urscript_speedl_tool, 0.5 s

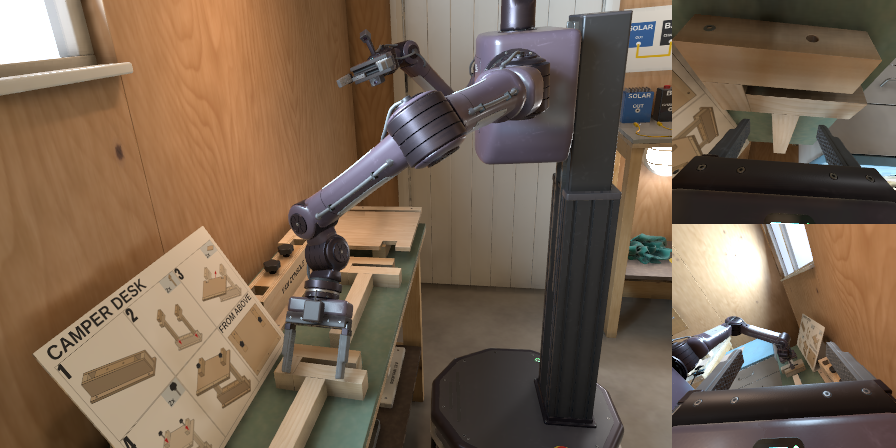R 53 117 1308, -40 7 -91, -87 29 40, 110. L -90 549 703, -19 77 -61, 96 0 -30, 89. Base. Camera 609, -3 37 93, 100 9 0

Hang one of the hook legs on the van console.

speedl(in_tool([0.000, 0.000, 0.000, 0.00, 0.00, 0.00]), a=5) # right
rq_move(0) # right
speedl(in_tool([0.002, 0.000, 0.094, 0.00, 0.00, 0.00]), a=5) # left
rq_move(88) # left
set_base([0.000, 0.000, 0.000])
